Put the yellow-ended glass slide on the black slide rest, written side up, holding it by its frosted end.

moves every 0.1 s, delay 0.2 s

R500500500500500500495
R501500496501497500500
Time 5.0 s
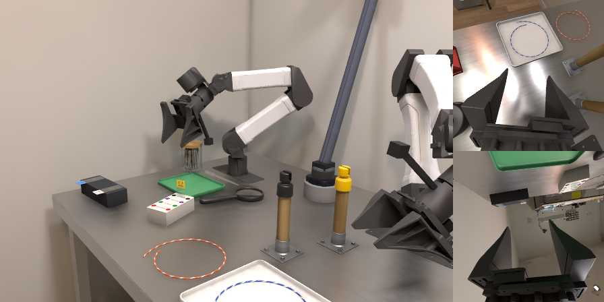C516 R463576535450551430582502443075 L562577402429569483492515598075

R503499490504492501494
R505497484507485501500
R507496479508481502495
R508496476510477502500
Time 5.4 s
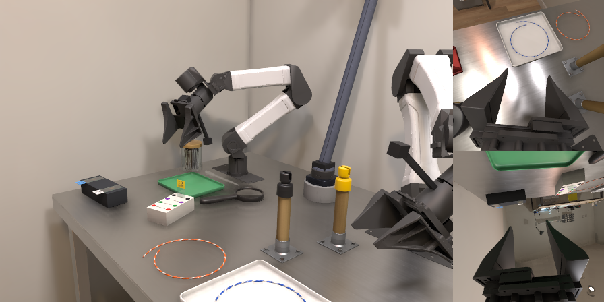C516 R465576531458554427588505453064 L562577402429569483492515598075

R510497473512474502495
R509496472513473503500
R508500473514472502494
R507501474513472502500
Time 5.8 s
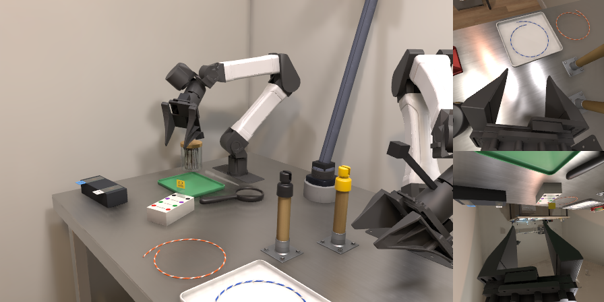C516 R469575521483564425598512487054 L562577402429569483492515598075

R507501474513472503495
R508502474513471503500
R508503474513471503494
R507505475513471502500
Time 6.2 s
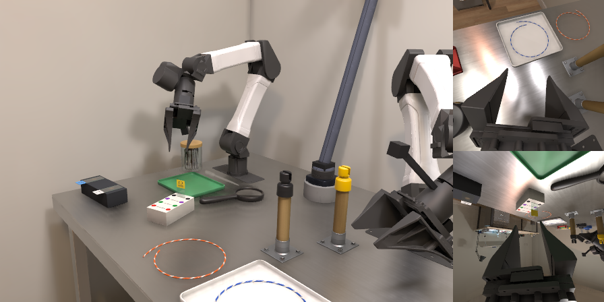C516 R472575511509577436595513529043 L562577402429569483492515598075

R508506476513472502495
R507507476512472503500
R507509476512472503500
R505509479511475502500
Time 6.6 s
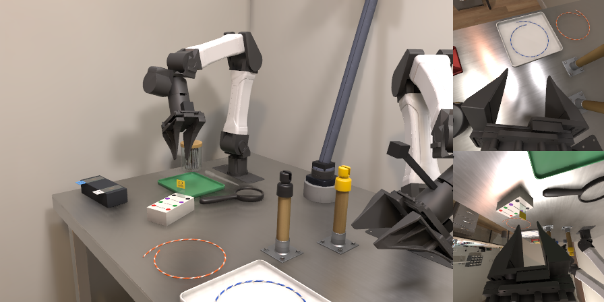C516 R476577501528586458575507565032 L562577402429569483492515598075

R504509481509479502500
R504507485507483501500
R503505488505487501500
R501503492503492501500
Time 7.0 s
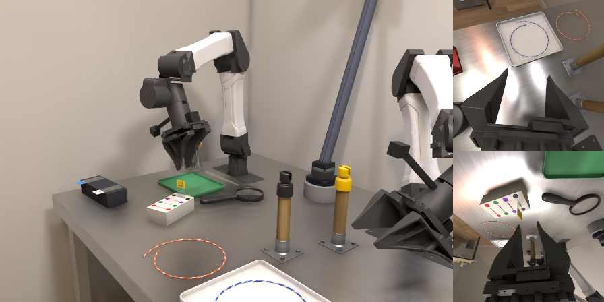C516 R478580494535591479552499585032 L562577402429569483492515598075

hold
hold
R499501498501499500500
R496506495
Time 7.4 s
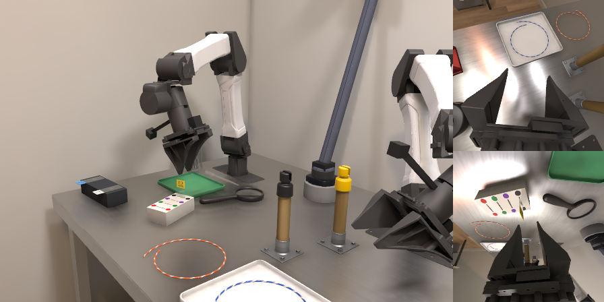C516 R478580493536592484546497588032 L562577402429569483492515598075

R493512492500499499500
R495515493
R497514496500499499500
R499512499
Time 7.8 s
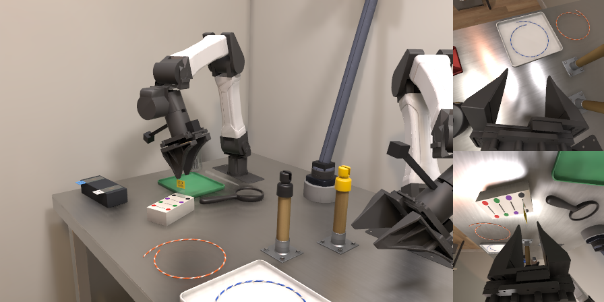C516 R477583491537592485546496589032 L562577402429569483492515598075

R500511501500500500488
R500509501
hold
R499502500
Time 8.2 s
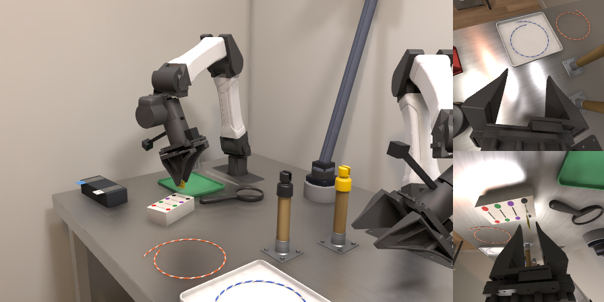C516 R476588490537592485545496589020 L562577402429569483492515598075

hold
R499501501500501499480
hold
R500501500500500500500
hold
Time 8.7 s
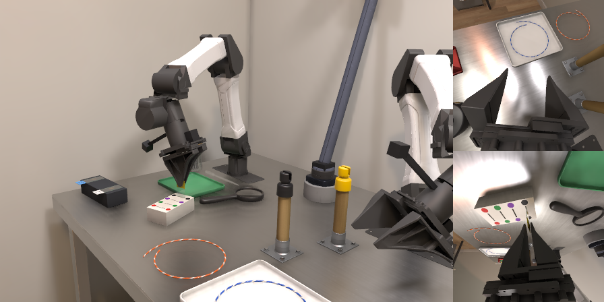C516 R476588490537592485545496589000 L562577402429569483492515598075

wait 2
R500495500
R500487500
R498477499
R497471499
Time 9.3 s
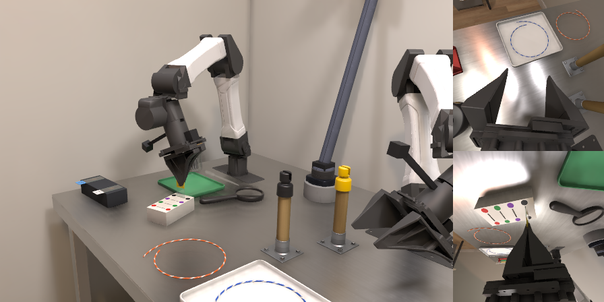C516 R476587490538592485545496589000 L562577402429569483492515598075

R494472500495501504500
R489479503489501507500
R482487509486502510500
R476495513485503511500
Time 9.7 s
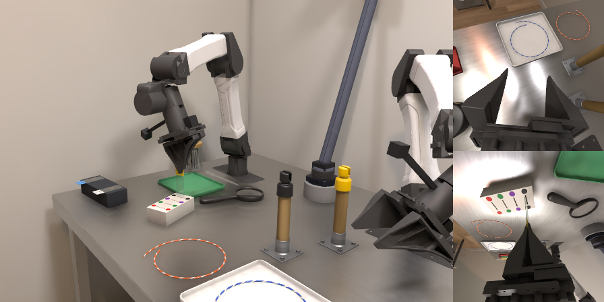C516 R475578490535592481546501589000 L562577402429569483492515598075

R471501517483504512500
R468504519481505514500
R467505520480505515500
R467506519480504515500
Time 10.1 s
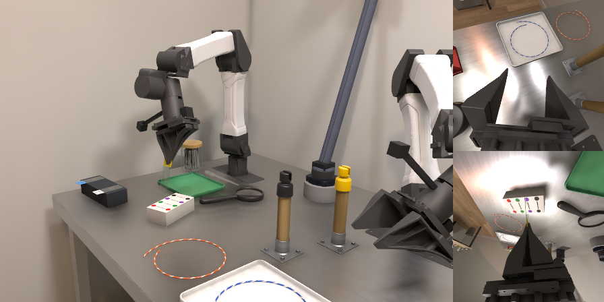C516 R466576494522590462547524585000 L562577402429569483492515598075

R467506520480504515500
R468507520480504514500
R468508520479505514500
R467509520479505515500
